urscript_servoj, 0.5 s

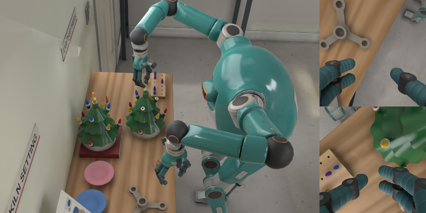R joints 113 56 -78 101 111 -86 14, 453 -77 172, -11 11 -99, 56 83 3, 14, tips 0 -15 145, 12 16 146, -12 16 146. L joints 80 124 -58 120 -66 84 -135, 328 452 200, 0 0 -100, -91 -42 0, 48, tips 0 33 146, 12 -32 147, -12 -32 147. Torso joints 437. Base. Camera 402 1207 1282, -2 -71 -70, -100 -2 4
servoj([1.9749, 0.9722, -1.3529, 1.7625, 1.9329, -1.4959, 0.2426]) # right
rq_move(227) # right
set_thumb([0.000, -0.015, 0.145]) # right
set_index([0.012, 0.016, 0.146]) # right
set_middle([-0.012, 0.016, 0.146]) # right
servoj([1.4025, 2.1589, -1.0196, 2.0986, -1.1461, 1.4745, -2.3517]) # left
rq_move(159) # left
set_thumb([0.000, 0.033, 0.146]) # left
set_index([0.012, -0.032, 0.147]) # left
set_middle([-0.012, -0.032, 0.147]) # left
set_torso([0.437])
set_base([0.000, 0.000, 0.0000])

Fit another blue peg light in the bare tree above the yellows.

servoj([1.8815, 1.1844, -1.4717, 2.1010, 1.7187, -1.3653, 0.5048]) # right
rq_move(228) # right
set_thumb([0.000, -0.016, 0.145]) # right
set_index([0.012, 0.014, 0.146]) # right
set_middle([-0.012, 0.014, 0.146]) # right
servoj([1.4040, 2.1605, -1.0179, 2.0983, -1.1454, 1.4763, -2.3524]) # left
